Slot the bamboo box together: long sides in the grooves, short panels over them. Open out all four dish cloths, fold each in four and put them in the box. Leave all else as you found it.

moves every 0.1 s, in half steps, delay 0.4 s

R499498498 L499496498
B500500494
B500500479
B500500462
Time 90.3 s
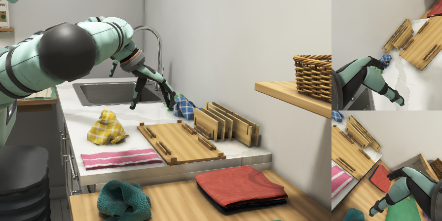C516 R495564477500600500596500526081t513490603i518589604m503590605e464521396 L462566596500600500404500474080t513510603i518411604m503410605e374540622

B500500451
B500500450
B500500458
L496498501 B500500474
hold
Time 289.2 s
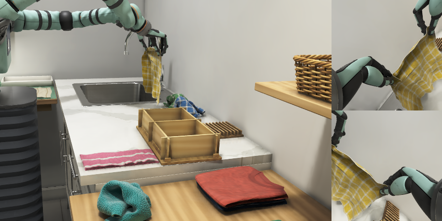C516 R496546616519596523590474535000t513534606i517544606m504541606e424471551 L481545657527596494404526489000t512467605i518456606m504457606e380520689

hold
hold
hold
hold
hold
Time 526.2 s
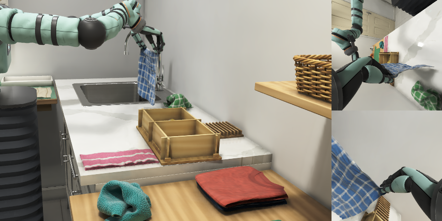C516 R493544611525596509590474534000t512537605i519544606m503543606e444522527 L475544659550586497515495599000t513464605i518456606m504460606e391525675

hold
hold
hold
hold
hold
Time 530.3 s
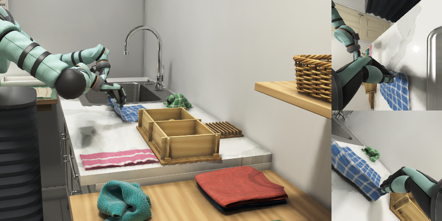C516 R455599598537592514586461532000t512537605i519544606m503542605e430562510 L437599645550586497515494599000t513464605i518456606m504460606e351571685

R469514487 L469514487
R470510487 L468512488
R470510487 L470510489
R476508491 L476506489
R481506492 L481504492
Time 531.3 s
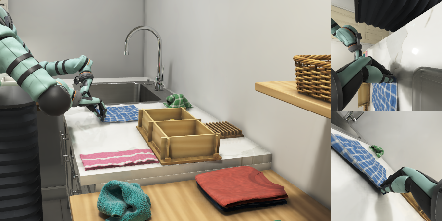C516 R439610592540591515585458531000t512537605i519544606m503542605e421572506 L421609639550586497515494599000t513464605i518456606m504460606e337577684

R498498499
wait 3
L498498499498504501500
L498498499498512501500
R497498497 L498498499497518503500
L498498499494522505500
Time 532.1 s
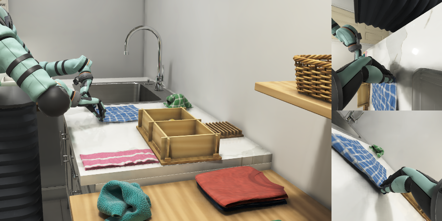C516 R439610592540591515585458531000t512537605i519544606m503542605e421572506 L421609639550586497515495599000t513464605i518456606m504460606e337577684

R497498497 L498498501494524505500
L498496501496524505500
R497498497 L496496499496524505500
R495498496 L496498499494524505500
L498498499494524505500
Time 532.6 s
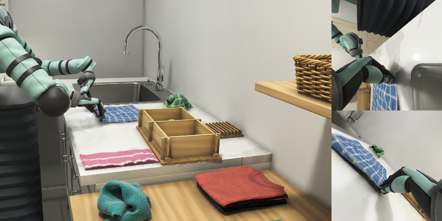C516 R438610592540591515585458531000t512537605i519544606m503542606e421572506 L421610639546588485532499595000t513464605i518456606m504460606e341575685

R496496499 L498498501494524505500
R496496499 L498498501496524505500
R494498498 L498498499496524505500
L498498499496526505500
R497498497 L498496499494524505500
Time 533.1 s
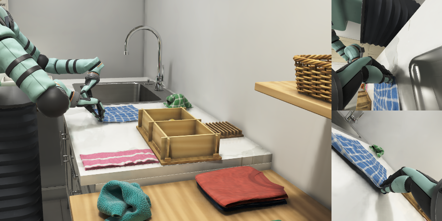C516 R438610592540591515585458531000t512537605i519544606m503542605e420572506 L420610639536588471553506584000t512464605i518456606m504460606e349571686

R497498497 L498496499496518505500
L498498499499514504500
hold
L497498497500502500500
hold
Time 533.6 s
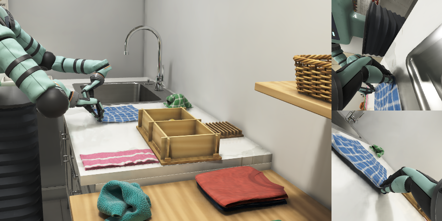C516 R437610591540591515585458531000t512537605i519544606m503543606e420573506 L420610639525588460570512570000t512464605i518456606m504460606e357568685

L498496499
hold
hold
Rm501496498
Rt501507498i498496499m501501499 Lt501492497i499504498m500500498
Rt501494500i499506500m500509500 Lt501505499i500494499m500490499
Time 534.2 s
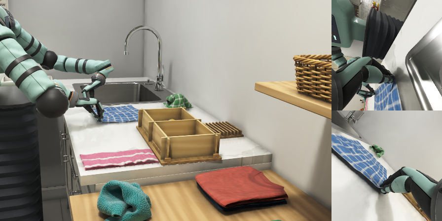C516 R437610591540591515585458531000t512537605i519544606m503543606e420573506 L419610639522589459572513568000t512464605i518456606m504460606e358567685

Rt501487500i499514501m500512500 Lt500513499i500488499m500485499
Rt501484499i499510499m500513500 Lt500515499i500488499m500487500
Rt500487498i500512498m500508500 Lt500512500m500490500
Rt500493499i500506498 Lt500506500i500497500
Lt500502500m500498500
Ri500501500
R497496497 L496498499
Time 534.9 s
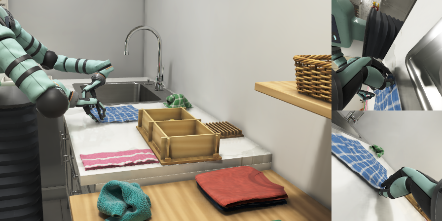C516 R437610591540591515585458531017t513525605i517553607m504556605e420573506 L419610639522589459572513568016t513475604i518445605m504446605e358567685

Re506494502
R499498498
hold
hold
Rt500501500
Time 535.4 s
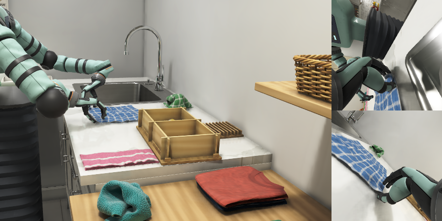C516 R437610591540591515585458531025t513520604i518558605m503558605e420572506 L419610639523589459572513568022t513478604i518443605m504443605e358567685

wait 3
R495494496 L494494498
R493492494 L492492500
R492490491 L489490501
R492486491 L487486500500498500500
R492482491499500502500 L488480499498492501500
R494478492499500504500 L490478499497484503500
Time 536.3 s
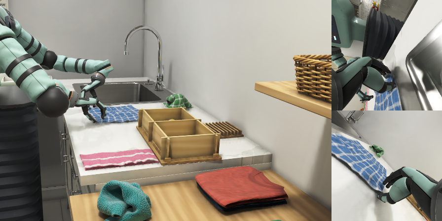C516 R436609591540591515585458531024t513521604i518558605m503558605e420572505 L418609639523589459572513568022t513478604i518443605m504443605e357567686

R493474494498500506500 L492476500496478505500
R493472496498500508500 L492472498496474505500
R494472498496500507500 L492472498496472505500
R496472499496500505500e507494504 L494476498494470507500
R500478500498500506500e509492505 L499480498494470507500e472512502
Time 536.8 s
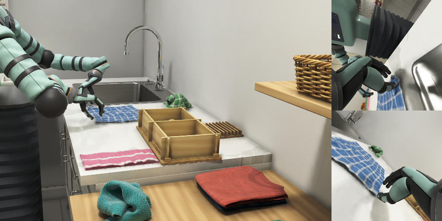C516 R435605589537592514586460532024t513521604i518558605m503558605e420572503 L416605639525588461564516575022t513478604i518443605m504443605e352566689

R504486501498500506500 L502484499496472505500
R506490502 L504490499496472505500
R506490502499500504500 L504492499496470505500
R506492502 L504492499496470505500
R506492502499500504500 L504492501494472505500
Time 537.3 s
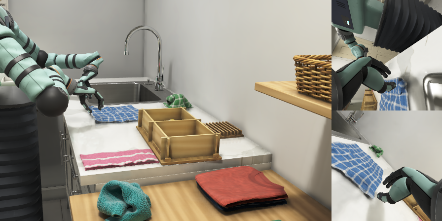C516 R434599589531594512588467533024t513521604i518558605m503558605e421571504 L416599639530589465540522589022t513478604i518443605m504443605e344568691

R506492502499500504500 L506490500494472505500
R506492502499500504500 L506492500496470505500
R508492502 L506492500496470505500
R507492504499500504500 L504492499496472505500
R506492502 L504492499496472505500
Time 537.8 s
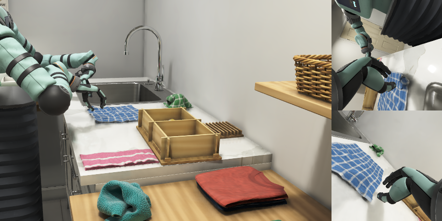C516 R436597590528596511590470533024t513521604i518558605m503558605e422570505 L418597640534589471512527596022t513478604i518443605m504443605e338570691

R506490502499500504500 L504492499496470505500
R506490502497500503500 L506492500496470505500
R506492502497500503500 L506492500496470505500
R506492502499500504500 L506490500496472505500
R506492502 L506490500494472505500
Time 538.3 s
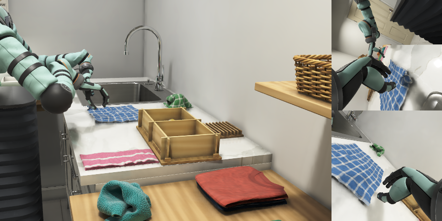C516 R438596591524597509591474534024t513521604i518558605m503558605e424569506 L420596640537590478483530594022t513478604i518443605m504443605e333571691

R506492502499500504500 L506492500494470505500
R506492502 L504492499496470505500e491512489
R506492502499500504500 L504492499496472505500e495514488
R506492502499500504500e510490507 L506492500496472505500e497514489
R506492502499500504500 L506492500496470505500e500512487
